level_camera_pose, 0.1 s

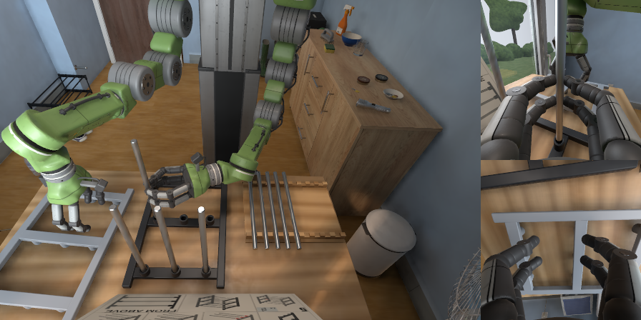R -353 570 362, 0 100 0, -7 0 -100, 61, tips 18 -39 147, 18 39 147, -18 39 147, -18 -39 147. L -192 518 398, -92 -1 -40, -40 1 92, 6, tips 18 9 146, 18 -13 146, -18 -12 146, -18 10 146. Base. Camera 666, 4 70 71, 100 -6 0
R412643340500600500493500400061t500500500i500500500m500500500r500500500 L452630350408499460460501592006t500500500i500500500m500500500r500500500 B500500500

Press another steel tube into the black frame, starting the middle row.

R412643340500600500493500400062 L452633350408499460460501592000t500475485i500537477m500536478r500467480
